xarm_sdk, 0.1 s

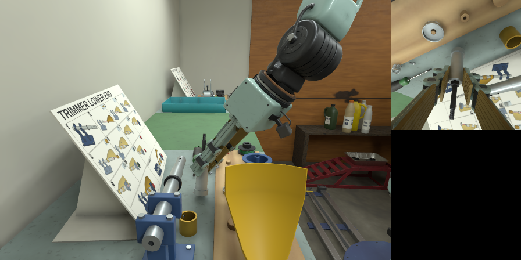R 862 336 90, 58 -22 -79, 54 83 17, 29. Base. Camera 833 904 347, 9 -96 -28, -100 -9 -1
arm.set_servo_cartesian([862.0, 336.4, 90.2, 167.8, 36.6, 139.7])
arm.set_gripper_position(140)
base.move(0.0, 0.0, 0.0)

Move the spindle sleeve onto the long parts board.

arm.set_servo_cartesian([853.4, 338.4, 93.1, 161.6, 32.0, 122.7])
arm.set_gripper_position(89)
